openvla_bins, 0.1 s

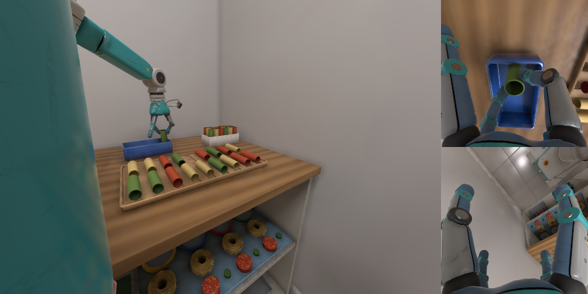R 400 -126 -32, 0 96 30, -64 -23 74, 126, tips 0 -73 123, 72 0 123, 0 72 123, -72 0 123. L -253 -69 651, 3 93 37, 98 4 -18, 24, tips 0 18 123, 92 0 112, 0 -19 123, -94 0 110. Base. Head 50 17. Camera 217, 0 -96 -30

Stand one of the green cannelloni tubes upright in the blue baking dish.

128 128 128 128 128 128 255 128 128 128 128 128 128 128 128 128 128 128 128 128 131 129 128 128 128 43 128 128 128 128 128 129 128 128 128 128 128 128 128 128 128 128 128
